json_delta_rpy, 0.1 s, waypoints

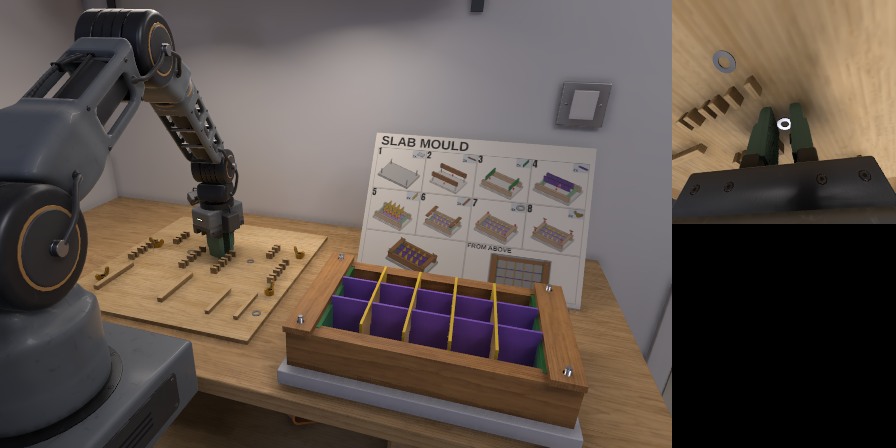R 575 97 21, 0 0 -100, 95 -30 0, 16. Base. Camera -201 -400 463, 88 27 -39, 30 -96 1

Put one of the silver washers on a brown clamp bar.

{"arm": {"position": {"x": -0.1, "y": -0.1, "z": 0.2}, "rotation": {"roll": 0.1, "pitch": 0.0, "yaw": 0.1}, "grip": 0.00}, "base": {"forward": -0.2, "left": 0.0, "turn_left": 0.0}}
